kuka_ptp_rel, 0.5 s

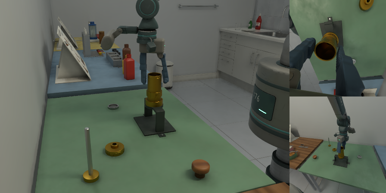R joints 5 39 105 0 36 95, 574 -53 176, 1 -1 -100, 99 -17 1, 61. Torso joints 243. Base. Camera 639 797 443, -7 -93 -36, -100 7 0

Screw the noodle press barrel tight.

PTP_REL {A1 -2.51, A2 -1.05, A3 2.10, A4 1.31, A5 -0.17, A6 -61.49}
